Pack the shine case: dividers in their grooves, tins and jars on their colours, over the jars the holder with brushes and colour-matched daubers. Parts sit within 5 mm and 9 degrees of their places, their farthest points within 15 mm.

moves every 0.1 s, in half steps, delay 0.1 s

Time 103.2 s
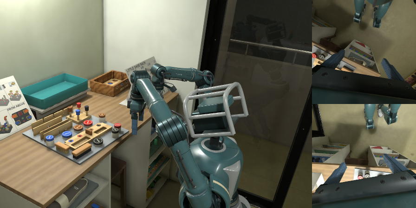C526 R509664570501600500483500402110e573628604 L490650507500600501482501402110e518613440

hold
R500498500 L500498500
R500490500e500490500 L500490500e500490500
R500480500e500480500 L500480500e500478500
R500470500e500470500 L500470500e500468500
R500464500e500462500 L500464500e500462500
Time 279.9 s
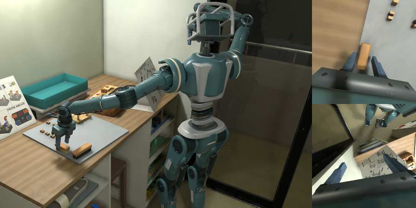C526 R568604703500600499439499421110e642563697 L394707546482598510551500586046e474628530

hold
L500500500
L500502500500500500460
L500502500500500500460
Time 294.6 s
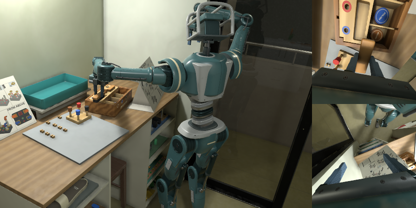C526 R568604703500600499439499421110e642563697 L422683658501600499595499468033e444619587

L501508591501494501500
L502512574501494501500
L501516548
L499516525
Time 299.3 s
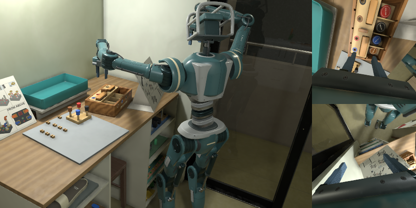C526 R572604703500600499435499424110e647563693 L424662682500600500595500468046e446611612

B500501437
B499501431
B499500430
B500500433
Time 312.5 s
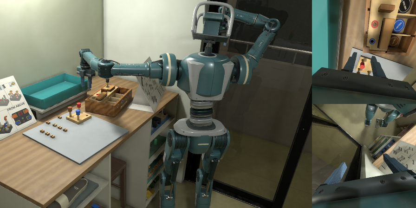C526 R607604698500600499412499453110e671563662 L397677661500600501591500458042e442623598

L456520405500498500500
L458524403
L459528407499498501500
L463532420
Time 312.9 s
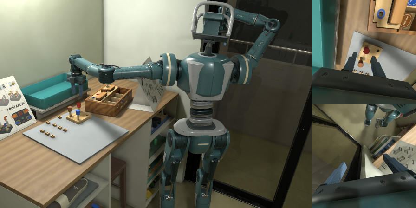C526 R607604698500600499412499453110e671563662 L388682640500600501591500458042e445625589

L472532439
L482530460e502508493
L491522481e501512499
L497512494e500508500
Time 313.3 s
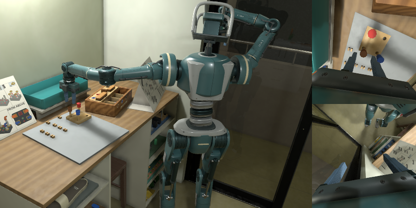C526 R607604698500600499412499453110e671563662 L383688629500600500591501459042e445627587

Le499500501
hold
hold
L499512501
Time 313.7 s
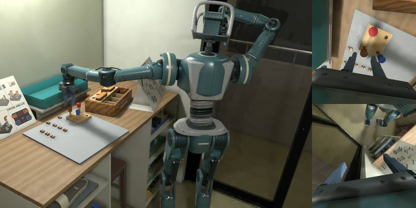C526 R607604698500600499412499453110e672562662 L383689628499600500591501459042e445627587

L500524503500498500500
L500538503
L500544503
L500538500
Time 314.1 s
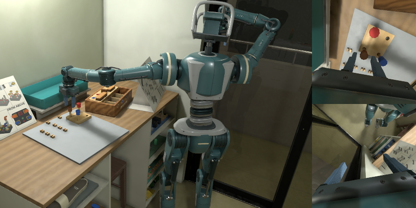C526 R607604698500600499412499453110e672562662 L382695629499600500592501460042e445627589

L501526499
L501512499
L500504500
hold
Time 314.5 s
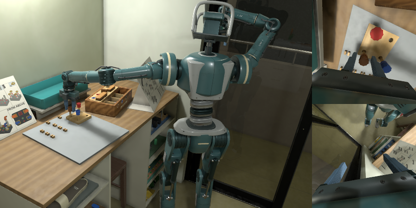C526 R607604698500600499412499453110e672562662 L382700629499600500592501460042e445627589

L500500500500500500460
L500500500500500500460
L500500500500500500460
L500500500500500500467
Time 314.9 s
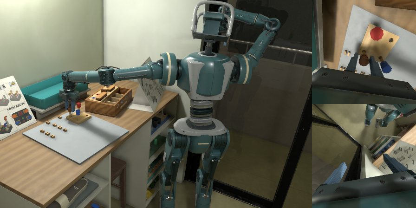C526 R607604698500600499412499453110e672562662 L382700629499600500592501460025e445627589

hold
hold
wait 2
L500488500
L500472500
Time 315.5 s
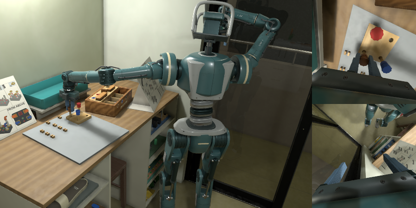C526 R606604698500600499412499453110e672562662 L382699629499600500592501460024e445627589

L500456500
L500444503
L505428514e500502497
L514418530
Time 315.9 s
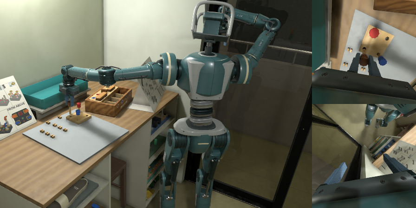C526 R606604698500600499412499453110e672562662 L383687630499600500591501460024e445626587

L527422554500498500500
L538436574500496500500
L541450587500496500500
L542462591499496499500
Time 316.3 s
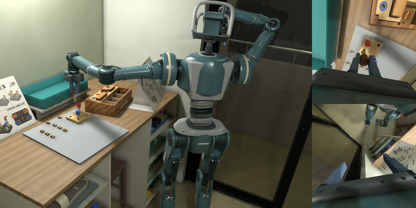C526 R607604698500600499412499453110e672562662 L390673644499600500592501462024e444624591

L545470594500496500500
L546476596501494499500
L548482597
L548486597500496500500
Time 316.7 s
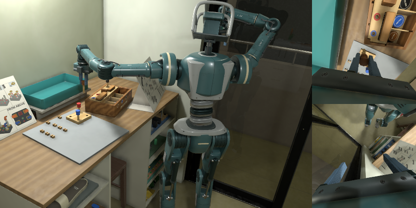C526 R607604698500600499412499453110e672562662 L400667664500600500594500465024e441621602

L548492597500496500500
L548496600500496500500
L546504598501496501500
L546510598503496500500
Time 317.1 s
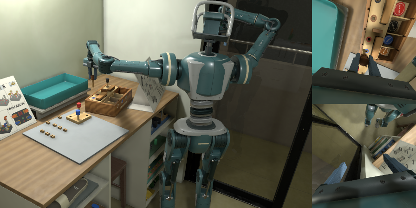C526 R607604698500600499412499453110e672562662 L410666685499600499595501468024e440619617

L545520594501496499500
L541530587500496500500
L534540570500496500500
L525546548
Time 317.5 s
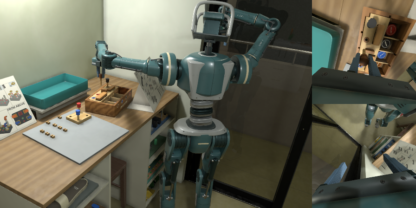C526 R607604698500600499412499453110e672562662 L419672704500600499596500471024e442619632

L513540526
L504528510
L501514501
hold
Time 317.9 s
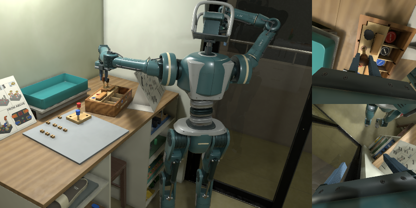C526 R606604698500600499412499453110e672562662 L420679707500600500596500471024e443620636

hold
hold
L499504501
L497508503500500497500
L499510501
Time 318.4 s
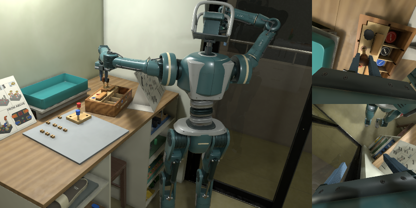C526 R607604698500600499412499453110e672562662 L420679707500600500596500471024e443620636

L499508501
L500508500
L500512500
L500514500
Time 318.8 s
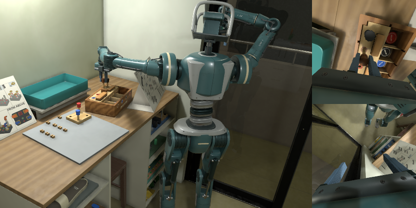C526 R607604698500600499412499453110e672562662 L420681707501600500596499471024e443621636

L500514500
L500508500
hold
L500500500
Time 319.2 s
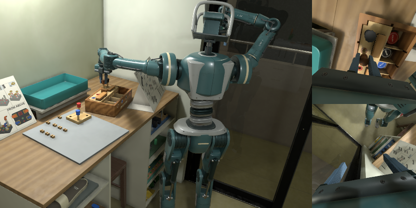C526 R607604698500600499412499453110e672562662 L420684707501600500596499471024e443622636

hold
L500502500
L500506500
L500512500
L500512500
L500510500500500500512
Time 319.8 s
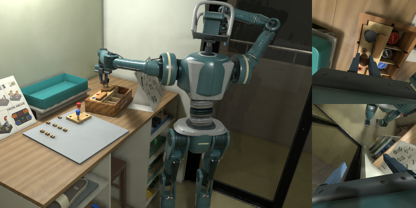C526 R607604698500600499412499453110e672562662 L420685707501600500596499471024e443622637

hold
hold
hold
hold
hold
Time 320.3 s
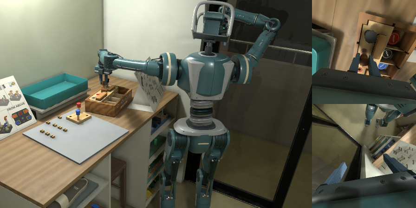C526 R607604698500600499412499453110e672562662 L420686707501600500596499471024e443622637

hold
hold
L500496500
L500484500
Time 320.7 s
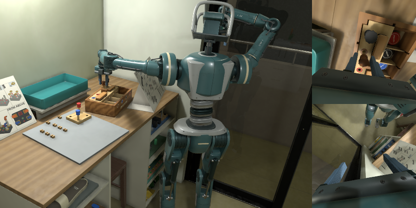C526 R607604698500600499412499453110e672562662 L420686707501600500596499471036e443622637

L499470499
L495454488
L489444473500498500500
L474454445
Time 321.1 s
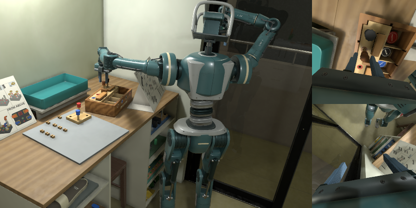C526 R607604698500600499412499453110e672562662 L419679706501600500596499471036e442620633

L464472419500498500506
L456490402
L454500396500498500500
L454508396500498500500
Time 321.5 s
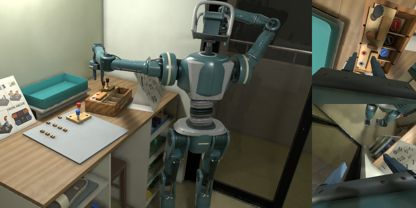C526 R606604698500600499412499453110e672562662 L411674688501600500596499472042e440620616

L455512397500498500500
L455518397499498501500e506514427
Re497506497 L455524397499498501500e510518431
L455530400e513514440
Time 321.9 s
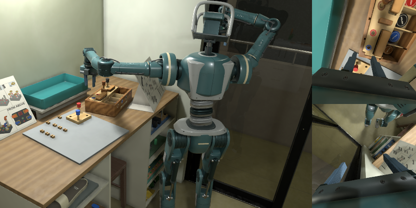C526 R607604698500600499412499453110e671563662 L402677666500600500597500474042e441623600

L458534406500498500500e515510446
L464540419
L472540436500498500500
L483536461
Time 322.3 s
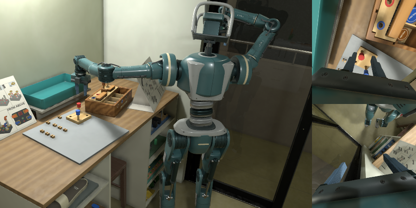C526 R607604698500600499412499453110e671563662 L394684647500600501597500475042e444624591

L492526483
L497514494
hold
hold
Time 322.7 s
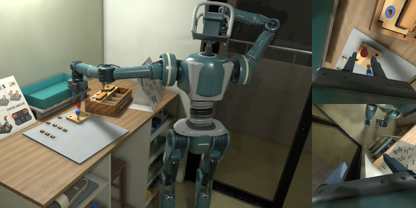C526 R607604698500600499412499453110e671563662 L392689643500600501597500475042e444624590

hold
L501512501
L503524503500498500500
L503538503
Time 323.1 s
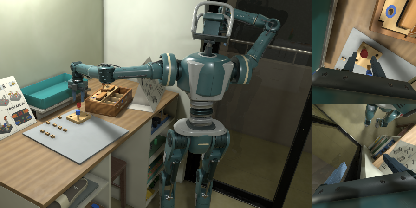C526 R607604698500600499412499453110e671563662 L392692644500600500597500476042e444624590

L501544501
L500538500
L500526500
L500512500
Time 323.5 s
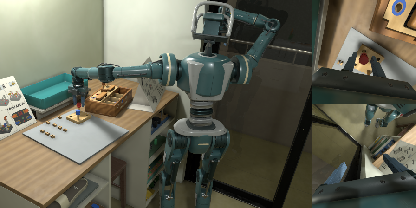C526 R606604698500600499412499453110e671563662 L392699644500600500597500476042e443624592

hold
hold
L500500500500500500460
L500500500500500500460
L500500500500500500461
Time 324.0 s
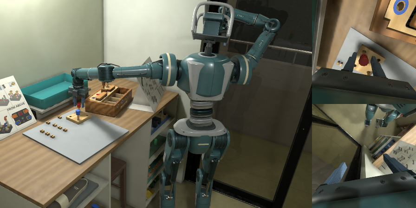C526 R607604698500600499412499453110e671563662 L392700644500600500597500476034e443624593

hold
hold
hold
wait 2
L500488500
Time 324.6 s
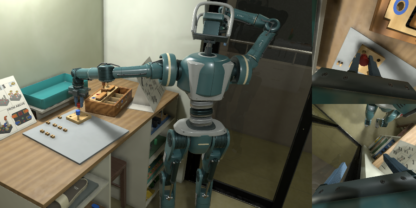C526 R607604698500600499412499453110e671563662 L392700644500600500597500476024e443624593

L500472500
L500454500
L501440504e503504492
L509430519e500504497
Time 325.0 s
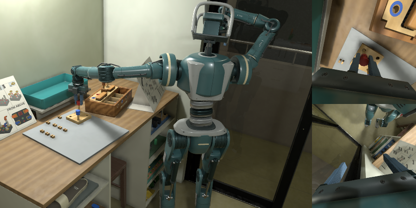C526 R607604698500600499412499453110e671562662 L392693644500600501597500476024e444624590

L519426539500496500500e498500507
L532436562499494501500
L541448584500494500500
L548464594499492499500
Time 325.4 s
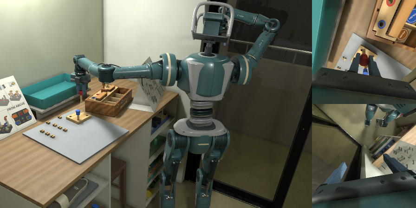C526 R607604698500600499412499453110e671563662 L397678654499600501598501479024e443623595

L551474597499492499500
L551484597500492500500
L549494596501492501500
L543510583503494500500
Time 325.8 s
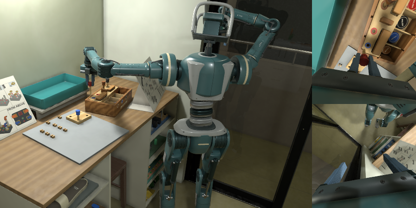C526 R607604698500600499412499453110e671563662 L408673674500600500599500485024e440621609

L535522565501494499500
L519526539
L508524517
L501516504
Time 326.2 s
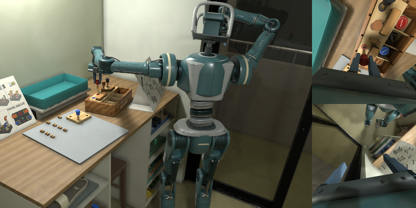C526 R607604698500600499412499453110e671563662 L414677686500600500599500488024e440621616

hold
hold
hold
L500504500
L499508499
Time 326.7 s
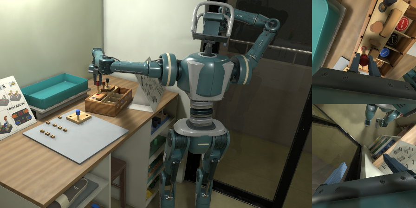C526 R607604698500600499412499453110e671563662 L414679687500600500599500488024e440621616

L499510499
L500508500500500497500
L500510500
L500512500500500500500
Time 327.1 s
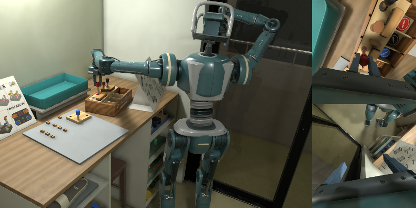C526 R607604698500600499412499453110e671563662 L414681687501600500599499488024e440621616

L500514500
L500514500
L500510500
hold
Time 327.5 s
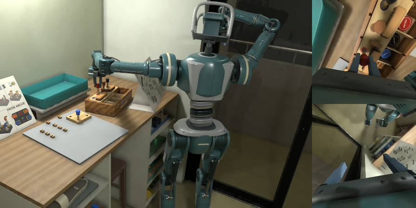C526 R607604698500600499412499453110e671563662 L414684687501600500599499488024e440622616

hold
L500506500
L500512500
L500512500
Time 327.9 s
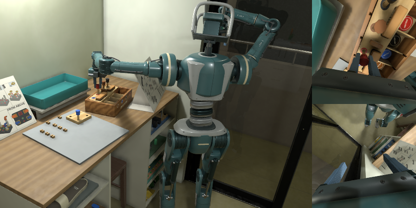C526 R607604698500600499412499453110e671563662 L414685687501600500599499488024e440622617

L500508500500500500513
L500504500
hold
hold
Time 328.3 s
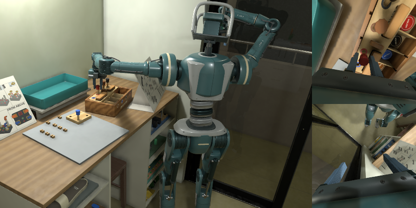C526 R607604698500600499412499453110e671563662 L414686687501600500599499488037e440622617

L500498500
L500486500
L499470499
L498452489500498500500
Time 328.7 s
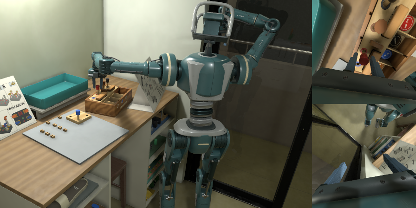C526 R606604698500600499412499453110e671563662 L414683687501600500599499488037e440622616

L494444473
L486454443500494500500
L477474413500492500505
L472490395500490500500
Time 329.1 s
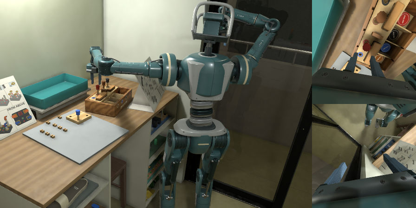C526 R607604698500600499412499453110e671563662 L411674675501600501600500492037e441621606

Re501500499 L471500391499490501500e515516416
L471506391499490501500e521520419
L474514394500490500500e523516425
L474518391499490499500e529510425
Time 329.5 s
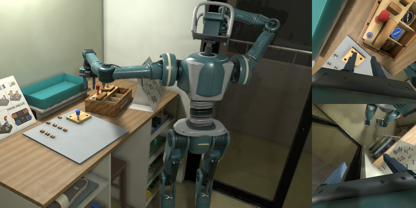C526 R607604698500600499412499453110e671563662 L405675652500600500600500500042e445625588

L472522393500490500500e532514431
L472528395500490500500e531512439
L474536400500490500500e528512450
L479540414499492501500
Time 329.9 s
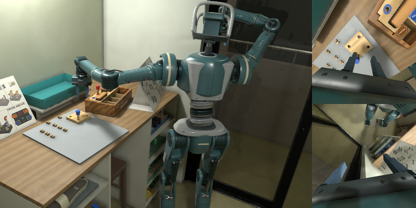C526 R607604698500600499412499453110e671562662 L399681629500600501600500507042e451627575

L483540434499494501500
L491534460
L495526480500498500500
L497516494
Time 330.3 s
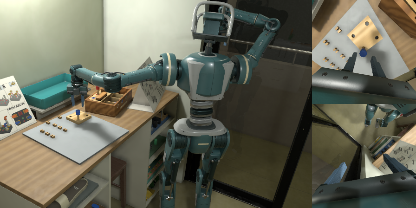C526 R607604698500600499412499453110e671562662 L397689620500600500599500510042e454628571

hold
hold
hold
L500510500
L500524500
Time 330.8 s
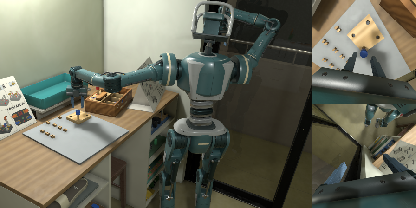C526 R607604698500600499412499453110e671562662 L397689620499600500599500510042e454628571

L500538500
L499542501e498510504
L500536500e497512506
L500524500e500510503
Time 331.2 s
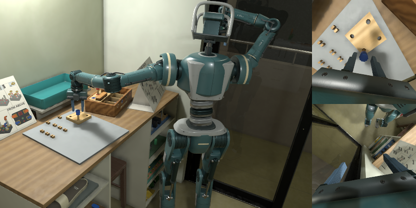C526 R607604698500600499412499453110e671563662 L397697620500600500599500510042e454630572

L500512500e499500501
Le499500501
hold
L500500500500500500460
